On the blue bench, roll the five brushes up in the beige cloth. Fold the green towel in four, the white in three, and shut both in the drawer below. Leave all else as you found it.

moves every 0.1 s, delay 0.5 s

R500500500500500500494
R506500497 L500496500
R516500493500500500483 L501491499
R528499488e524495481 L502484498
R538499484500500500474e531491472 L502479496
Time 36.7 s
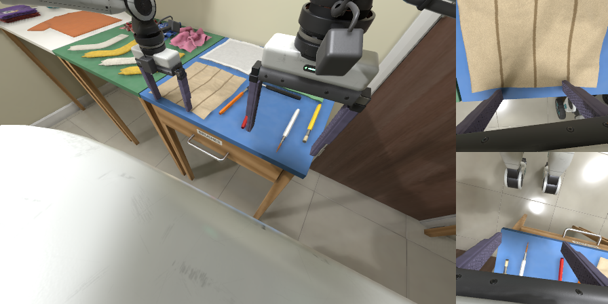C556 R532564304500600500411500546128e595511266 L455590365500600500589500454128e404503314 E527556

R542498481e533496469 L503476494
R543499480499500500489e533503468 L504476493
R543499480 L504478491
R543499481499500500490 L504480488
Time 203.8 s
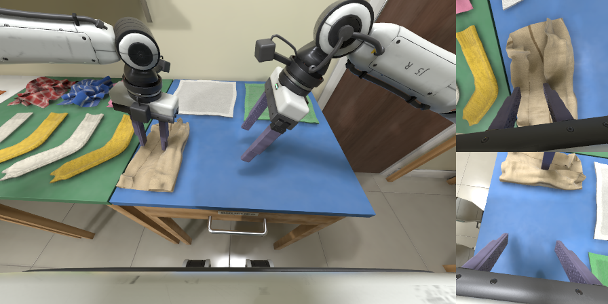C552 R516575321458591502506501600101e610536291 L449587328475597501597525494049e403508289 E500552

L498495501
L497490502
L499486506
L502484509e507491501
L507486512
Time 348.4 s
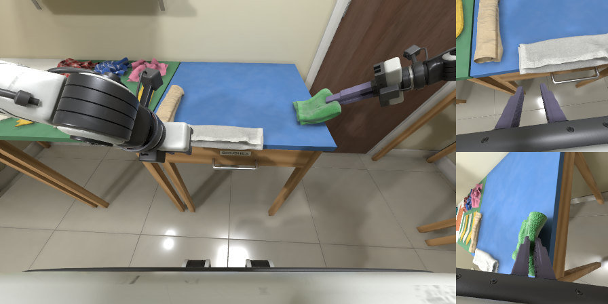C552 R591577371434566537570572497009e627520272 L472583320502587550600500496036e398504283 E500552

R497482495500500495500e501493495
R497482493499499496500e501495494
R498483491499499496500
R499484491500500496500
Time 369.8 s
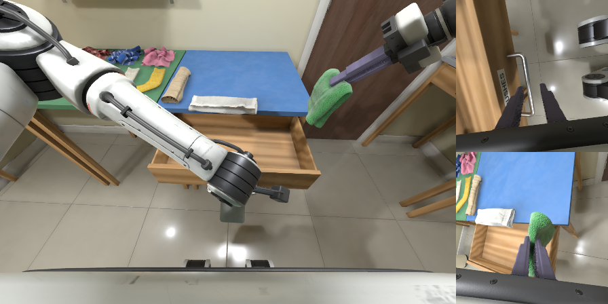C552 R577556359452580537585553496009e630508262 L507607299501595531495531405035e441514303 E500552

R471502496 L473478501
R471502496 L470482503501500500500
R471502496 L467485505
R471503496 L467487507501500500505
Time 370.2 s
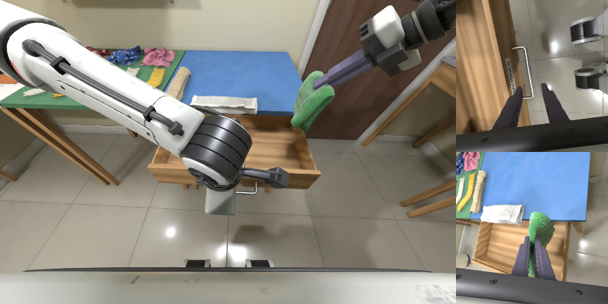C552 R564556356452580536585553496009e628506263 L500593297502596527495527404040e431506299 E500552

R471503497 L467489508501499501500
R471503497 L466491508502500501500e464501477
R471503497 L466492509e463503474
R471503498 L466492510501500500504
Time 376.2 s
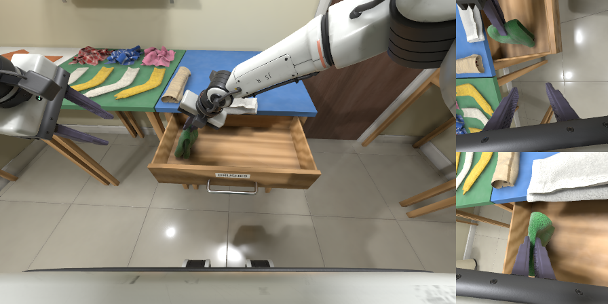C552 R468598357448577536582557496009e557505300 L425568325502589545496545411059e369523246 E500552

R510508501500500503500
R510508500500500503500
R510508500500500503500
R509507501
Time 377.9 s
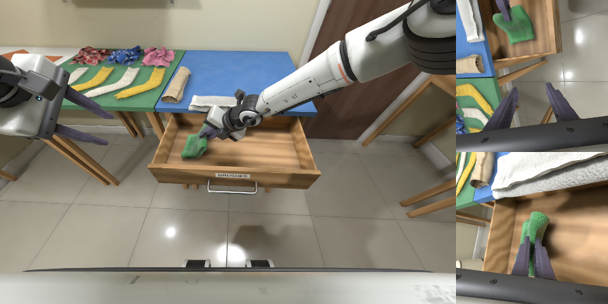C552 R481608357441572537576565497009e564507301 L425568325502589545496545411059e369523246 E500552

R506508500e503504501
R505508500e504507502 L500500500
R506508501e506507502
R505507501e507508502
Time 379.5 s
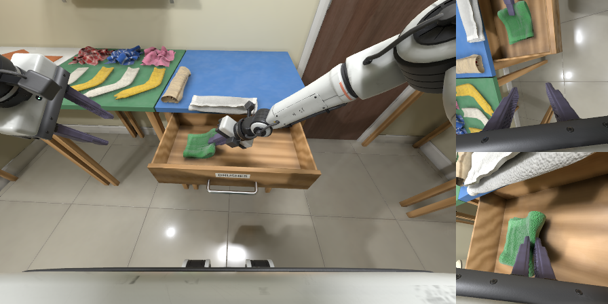C552 R487616358439570536574567497009e569514303 L425568325502589545496545411059e369523246 E500552

R502499500500500500511e501498499
R501499500e501500500
R501499500e503500500
Re501500500
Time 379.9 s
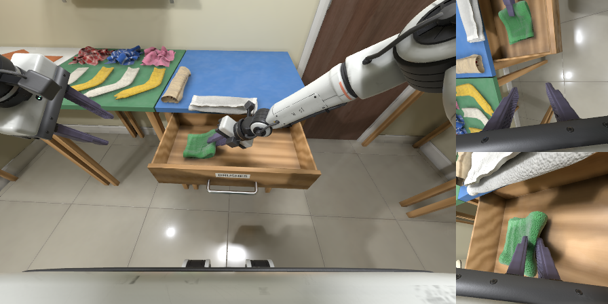C552 R487616358439570536574567497021e570514303 L426568325502589545496545411059e369522246 E500552

Re500500500
Re500500500
Re500500500
Re500500500
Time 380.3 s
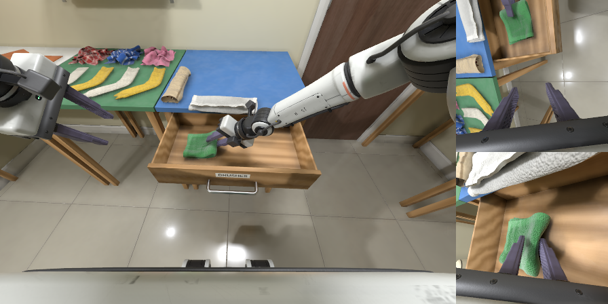C552 R488616358439570536574567497032e570513303 L426568325502589545496545411059e369522246 E500552

Re500500500
R501500500
R506499499
R511498499500500500503
R514497499
R514497498500500499500
R513495498500500497500
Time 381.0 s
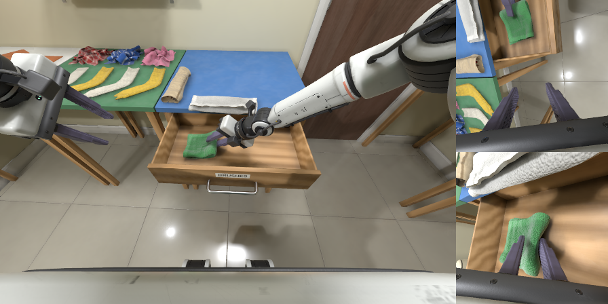C552 R488616358439570536574567497032e570513303 L425568325502589545496545411059e369522246 E500552

R512494498500500496504
R512492498500500496500
R511493497500500496500
R506495498
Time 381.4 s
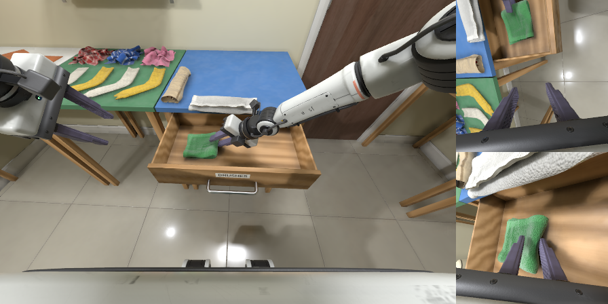C552 R493615358439570537574567497032e576512302 L425568325502589545496545411059e369522246 E500552

hold
R500500500
hold
R501499500500500500503 L501500501
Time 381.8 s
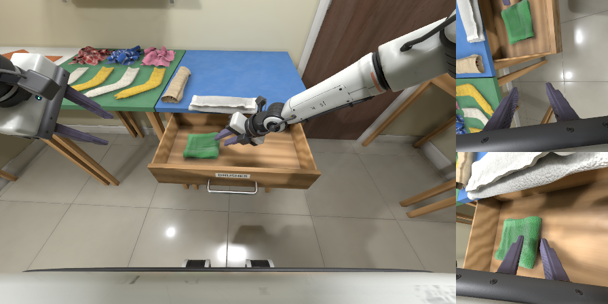C552 R498612357443573537578562497036e577507300 L425568325502589545496545411059e369522246 E500552

R503494500499502498500 L506501503501500500500
R507487499497505497508 L512502507502500500500
R510479498495508495500e499477490 L518502511503500500500
R513476497495510493503e501475488 L522503514503500500500
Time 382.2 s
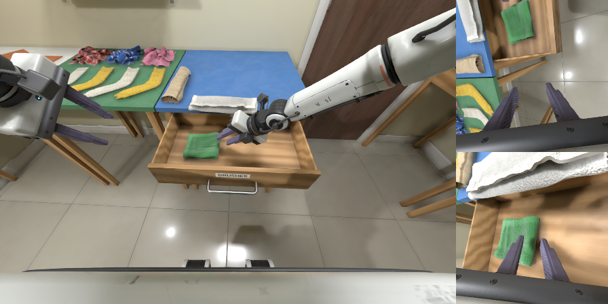C552 R499611356444574537579561497036e578506300 L425568325502589545496545411059e369522246 E500552

R513477499496512494500e495474487 L524504515503500500500
R512480502497515497503e492477488 L524504516504500499503
R510483503497516499500e492481490 L523504517504500499500
R509485503498517501500e494485491 L523505517503500500500
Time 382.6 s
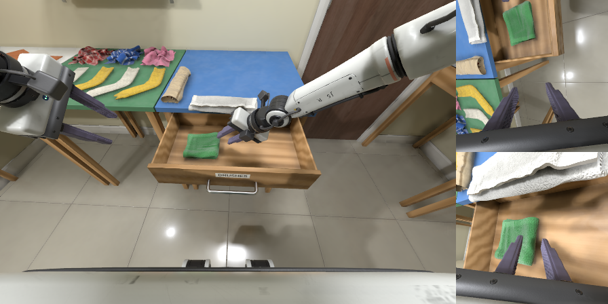C552 R502607356448577537580559491044e577500297 L429569328502589546496546412059e371520250 E500552

R509487504499517501500e494487492 L523506517503500500500
R508488504499517501504e496491494 L523506518504500499500
R507489505499517501500e500495497 L522505518504501499500
R508491505499517501503e503500499 L521506519504501500500
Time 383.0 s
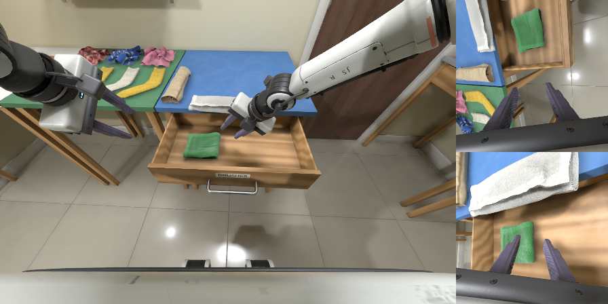C552 R507597356461582542580552472050e574490292 L439570334502586551496551414059e376516261 E500552

R508492505499517501500e503502501 L520506519504500500500
R507494505499517502500e503504502 L520507519504500500500
R506495506500517503500e503506504 L520507520504500500500
R507496507501517503500e504508505 L520508520503500499500
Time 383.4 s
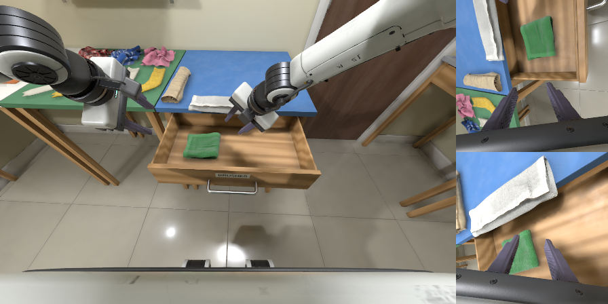C552 R510592358472583549570553452054e573486289 L449573342502583555496555417062e382514271 E500552

R506496508503516504500e505509505 L519508520503500499500
R505497509504515506503e506510506 L518509520504500500500
R504498510505514506500e510516509 L518509521504500500500
R503498511505514506504e526541517 L517509521503500500500
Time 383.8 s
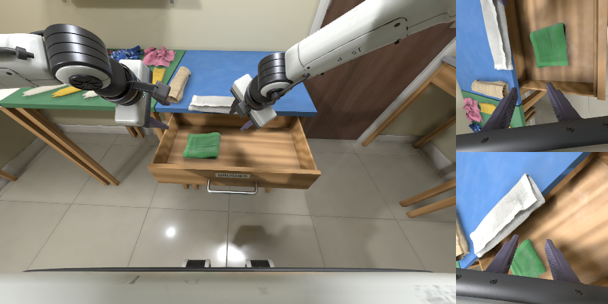C552 R514588360483583553554553435057e575487290 L458576351502580559496559420062e390514280 E500552

R503498513505515506500e535567522 L516510521503500500500
R506497515505515506500e530575518 L516510521504501499500
R507497515505514506500e516570512 L515509520504501499500
R505498513505513505500e505557507 L512508517503500500500
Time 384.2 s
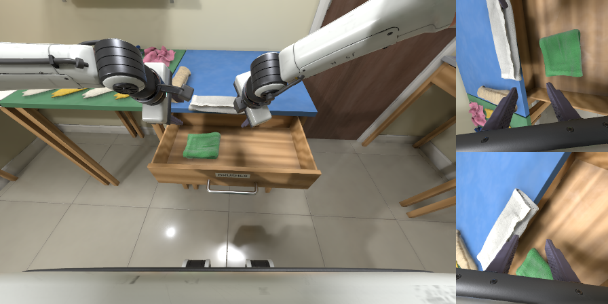C552 R516587364490579560533560427058e578493293 L466580359502577563496563423062e398516288 E500552

R504499510504510504500e499542504 L510506514502500500500
R502500507503506503500e497529501 L506505510
R501500504502503501500e497513501 L503503505501500500500
Re499504500
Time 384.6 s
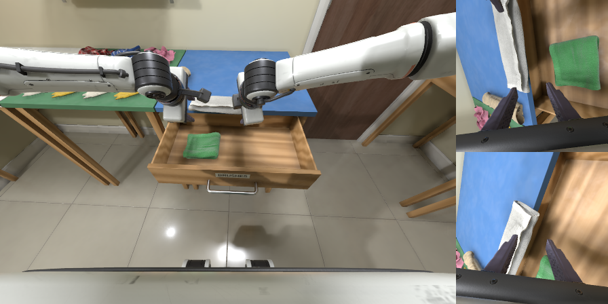C552 R518585369497574567511567426061e589522300 L473584369503574567496567426062e405519293 E500552

hold
hold
hold
hold
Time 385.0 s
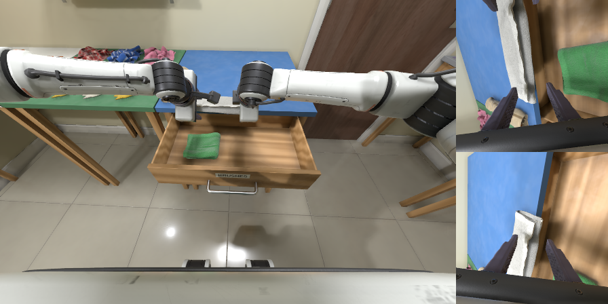C552 R520585373503571570497570429061e589534301 L477586374503573568496569427062e410520296 E500552

R500501502 L500499503
R501504504 L500501506501500500500
R502507506 L500504509
R502508508 L500505510501500499500
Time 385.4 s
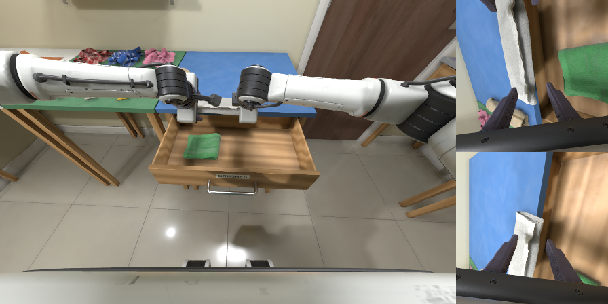C552 R520586373503571571497571429061e589536301 L478588374503572569496569428062e410521296 E500552

R501508509 L500505510502500499500
R501508509 L501506510
R501508508 L501507509
R501507507 L500506508
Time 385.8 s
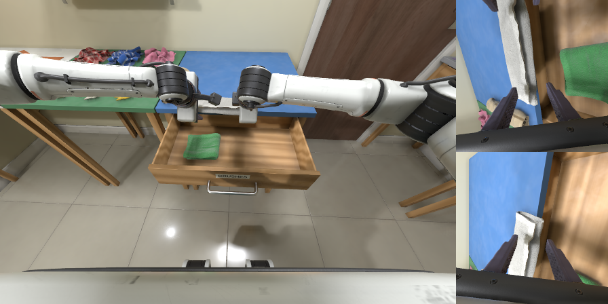C552 R520587375503571571497571429061e588537301 L477588376503572569496569428062e410522297 E500552

R501505505 L500505505
R500504503 L500504503
hold
hold
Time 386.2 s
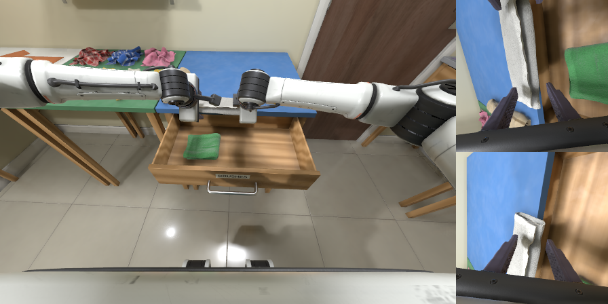C552 R521591378503571571497571429061e587539302 L478591380504571571497571429062e412524298 E500552

hold
R500501500500500500495 L500500499500499500494
R500502499500500500489 L500501499500499500488
R500502498 L501502498
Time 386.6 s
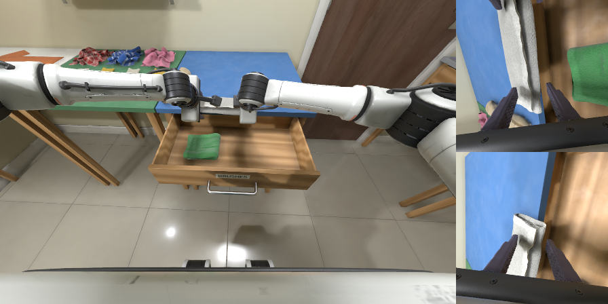C552 R521593380503571571497571429061e587540302 L478593382504571571497571429062e413525298 E500552

R500502498 L500502498
hold
hold
hold
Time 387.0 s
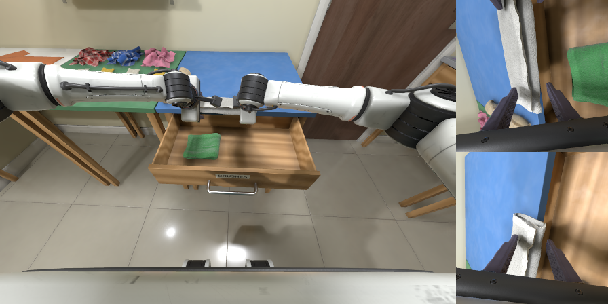C552 R521594380503571571497571429061e587540302 L478593382503571571497571429062e413526298 E500552

hold
L500500500
hold
hold
R500500500500500500492 L500500500500500500492
R500500499 L500501500
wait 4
R500500501500500500493 L500499500500500500493
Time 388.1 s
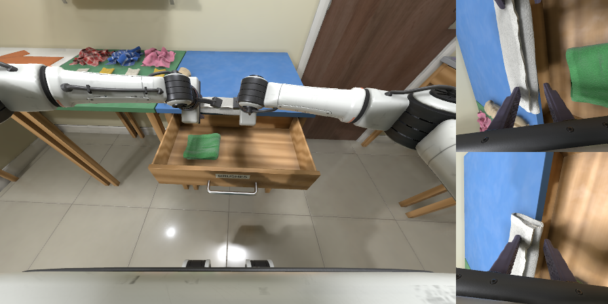C552 R521594380503571571497571429050e587540302 L478594382503571571497571429050e413526298 E500552

R500499501 L500498501
R500498502500500500490 L500498502500500500490
R500498503500500500490 L500498502500500500490
R500499502500500500494 L501498502500500500494
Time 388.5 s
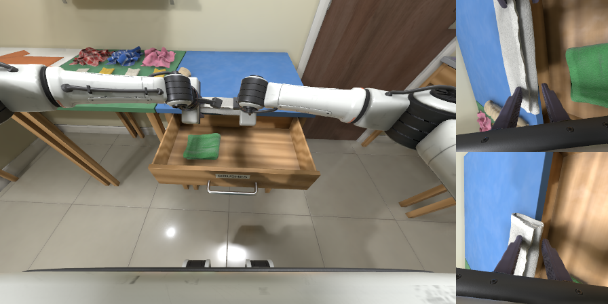C552 R521594379503571571497571429042e587540302 L478594382503571571497571429042e413526298 E500552

R500498502 L500498503
R500498502500500500491 L500498503500500500490
R500498503 L500498502500500500490
R500499503499500500493 L500498502
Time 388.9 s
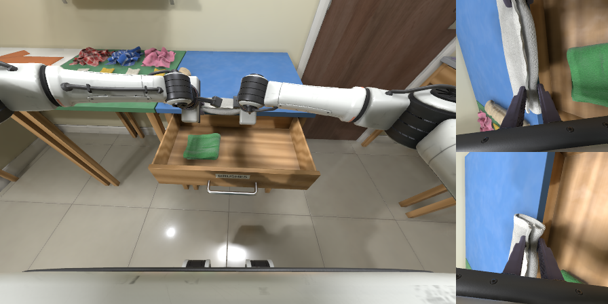C552 R521593380503571571497571429025e587540302 L478593382503571571497571429025e413526298 E500552

R500498503499500500493 L500498503
R500499502500500500495 L500498503500500500493
R501499502500500500495 L500498502
R501499502500500500495 L500498502500500500493
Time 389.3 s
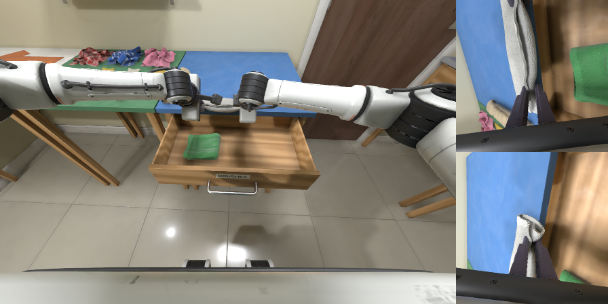C552 R521592381503570571497571430013e587539302 L478592383503571571497571430015e413525299 E500552

L500499502500500500493
R500499501 L500499501500500500494
R500499501
hold
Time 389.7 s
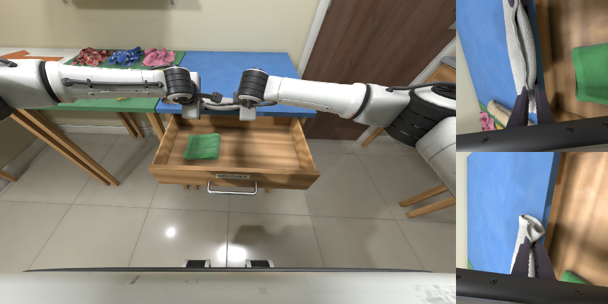C552 R521591382503571571497571430010e586539302 L478591384503571571497571430013e414525299 E500552

hold
hold
hold
R500495500499500500500 L500495501499500500500
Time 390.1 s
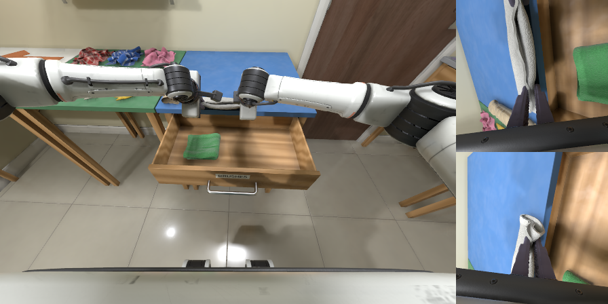C552 R521591383503570571497571430010e586539302 L478591385503571571497571429012e414525299 E500552

R500490501498500500500 L500489501
R500483501497500500500 L500483500498500500500
R500480499497500500500 L500480499497500500500
R501478498496500500500 L501478499496500500500
R502478498496500500500 L501478498496500500500
R503478497496500500500 L503478497496500500500
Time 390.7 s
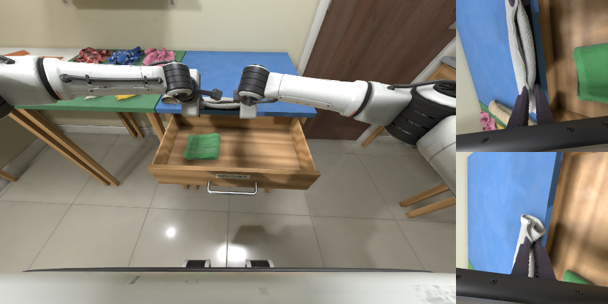C552 R521589383503571570497570429010e586538302 L478588385503571570497570429012e414524299 E500552

R504479496496500500500 L504479496496500500500
R509484493495500500500 L509483493496500500500
R514489490495500500500 L513489490496500501500
R518494488496500500500 L517494489497499501500
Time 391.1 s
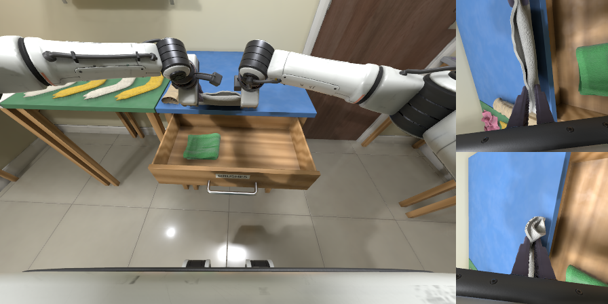C552 R521579382503575566497566425009e585533302 L478579384503575566497566425012e414519298 E500552

R519497488 L519497488498499500500
R519499488498500500500 L520498488
R520499489497501500500 L519498489498500500500
R520499489 L520499489
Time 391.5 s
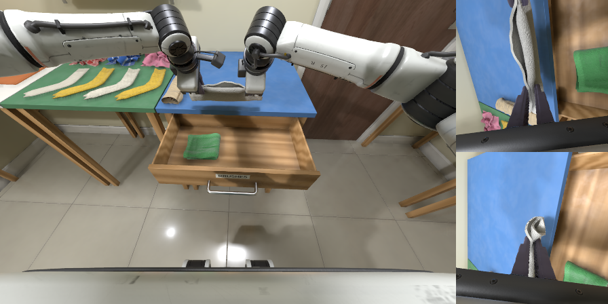C552 R525572379503579561497561421009e588529302 L482572381503579561496561421012e417515298 E500552

R520500489498500500500 L520500490498500500500
R521501490498500500500 L521501490e517496501
R521503491497500500500e517501490 L521502491498500500500
R521505492497500500500 L520504492498501500500
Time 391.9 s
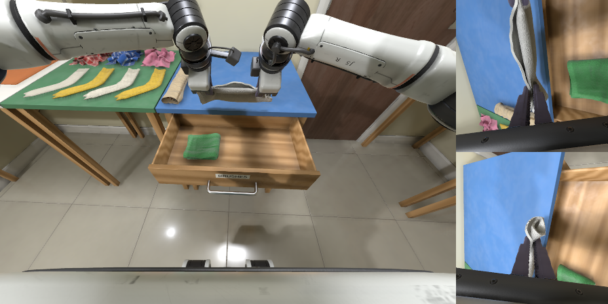C552 R533571374503581559496559419009e596529298 L490571376503581559497559419008e423513300 E500552

R520507493497500500500 L519507493498500500500
R519512493497500500500 L519512493498500500500
R519513494 L519513494498500500500
R516512495498500500500 L516512495498500500500
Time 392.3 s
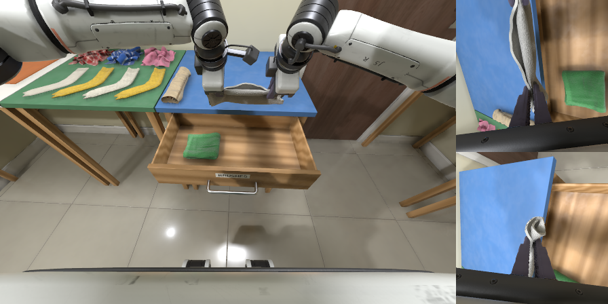C552 R542570370502582557496557418009e604528294 L499569372502582557497557418008e430510301 E500552

R514512496497500500500 L514511496
R510510498 L510510498499500500500
R508507498 L507508499
R504504499 L504504499
